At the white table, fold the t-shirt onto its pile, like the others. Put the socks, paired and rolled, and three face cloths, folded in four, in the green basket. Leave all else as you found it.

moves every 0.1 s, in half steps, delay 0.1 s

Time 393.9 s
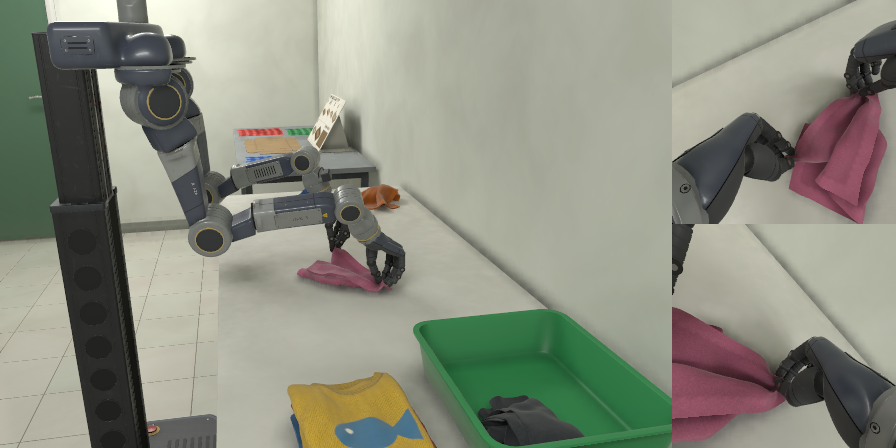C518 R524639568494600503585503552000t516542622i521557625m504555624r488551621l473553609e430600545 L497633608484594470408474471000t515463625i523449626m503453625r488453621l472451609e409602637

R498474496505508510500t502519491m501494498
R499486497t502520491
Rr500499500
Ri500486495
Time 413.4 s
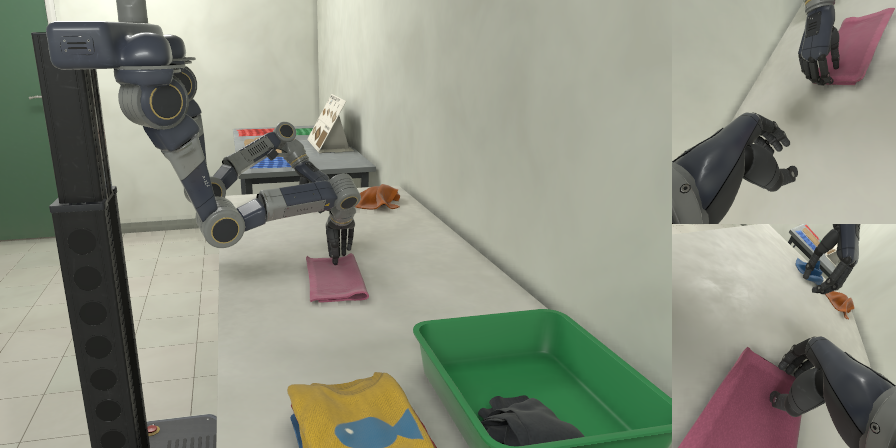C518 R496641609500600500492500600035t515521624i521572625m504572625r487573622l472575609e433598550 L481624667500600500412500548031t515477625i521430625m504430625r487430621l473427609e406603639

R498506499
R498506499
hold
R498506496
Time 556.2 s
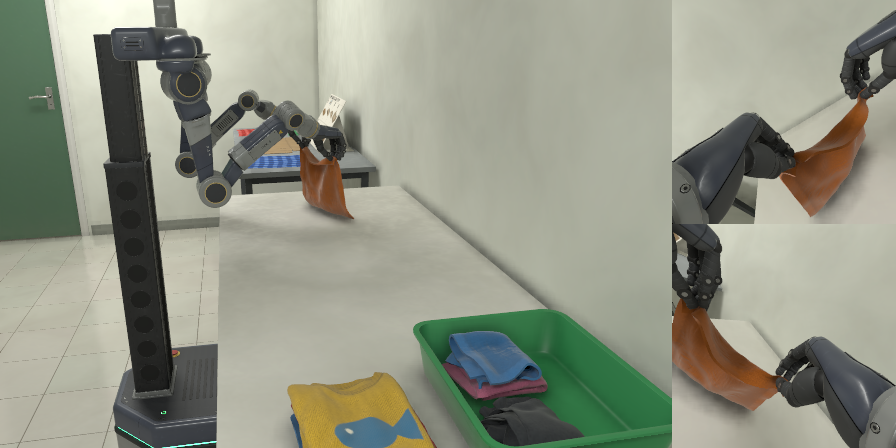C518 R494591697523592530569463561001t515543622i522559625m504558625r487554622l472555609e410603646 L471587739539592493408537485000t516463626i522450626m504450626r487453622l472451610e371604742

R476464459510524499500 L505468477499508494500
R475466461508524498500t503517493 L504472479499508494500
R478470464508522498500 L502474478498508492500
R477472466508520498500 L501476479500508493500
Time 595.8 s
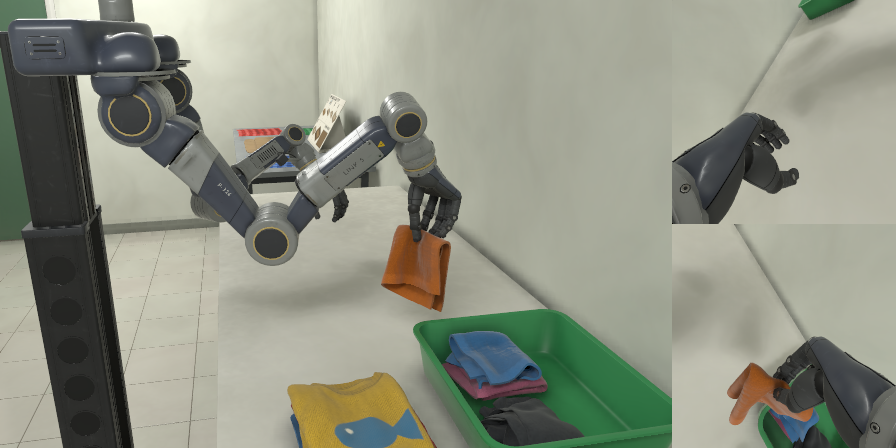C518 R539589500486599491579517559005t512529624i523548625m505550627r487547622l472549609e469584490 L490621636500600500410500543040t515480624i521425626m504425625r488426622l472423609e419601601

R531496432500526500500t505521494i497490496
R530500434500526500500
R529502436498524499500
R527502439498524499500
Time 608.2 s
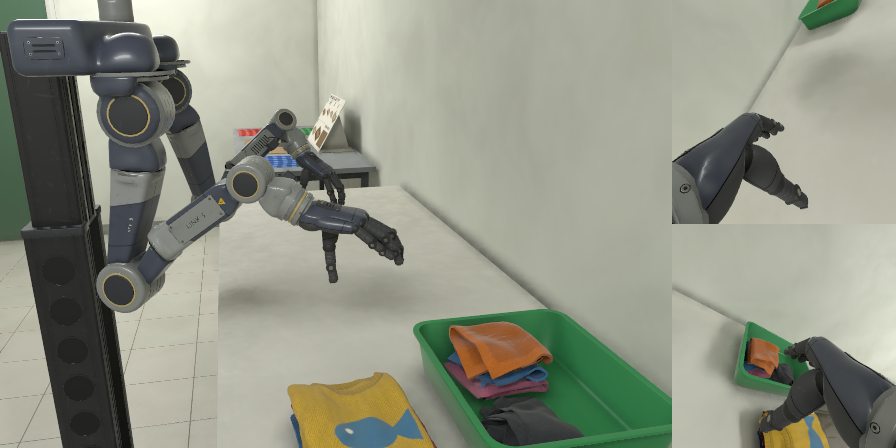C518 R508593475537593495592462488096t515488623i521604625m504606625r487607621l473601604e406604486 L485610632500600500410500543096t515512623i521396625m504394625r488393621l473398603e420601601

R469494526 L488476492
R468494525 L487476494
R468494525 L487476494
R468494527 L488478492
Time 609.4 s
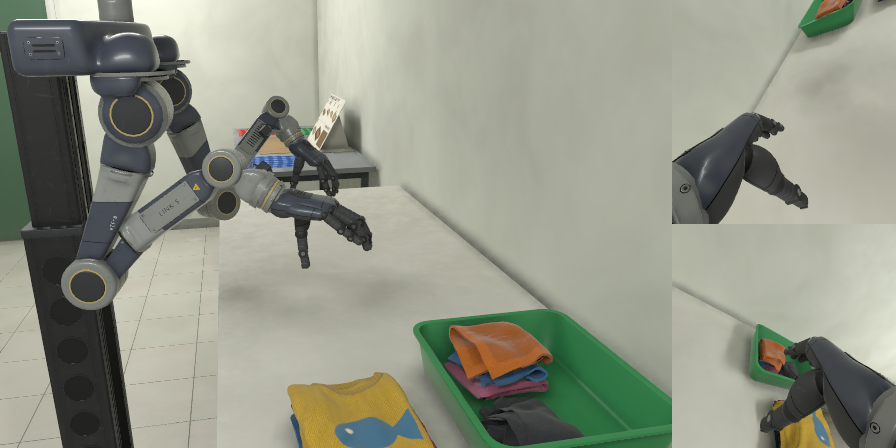C518 R497591486537593495592462488096t515488623i521604625m504606625r487607621l473601604e392601482 L481601630500600500410500543096t515512623i521396625m504394625r488393621l473398603e421600603

hold
hold
hold
hold
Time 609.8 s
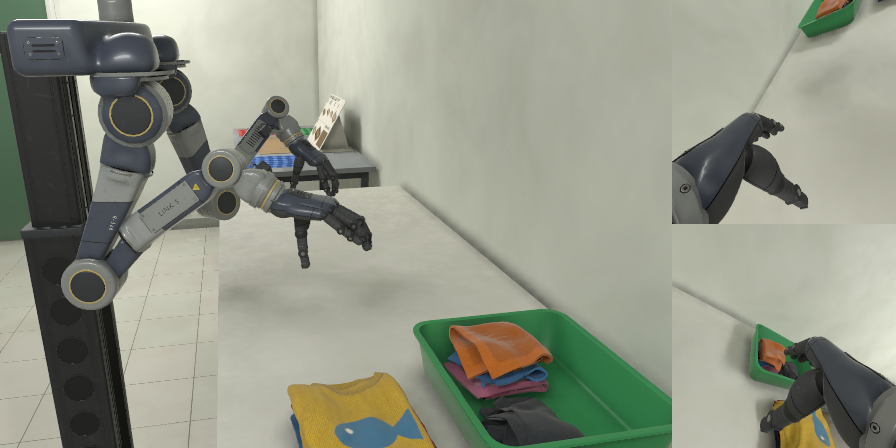C518 R497591486537593495592462488096t515488623i521604625m504606625r487607621l473602604e392601482 L481601630500600500410500543096t515512623i521396625m504394625r488393621l473398603e421600603

hold
hold
hold
hold
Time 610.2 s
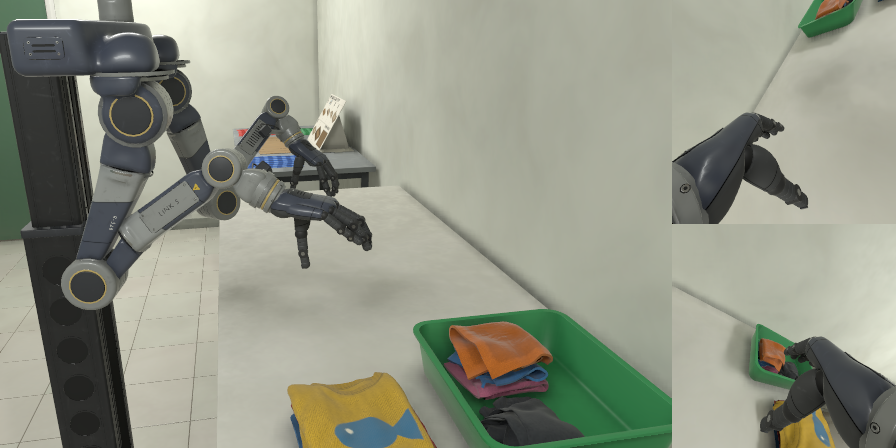C518 R497591486537593495592462488096t515488623i521604625m504606625r487607621l473602604e392601482 L481601630500600500410500543096t515512623i521396625m504394625r488393621l473398603e421600603

done
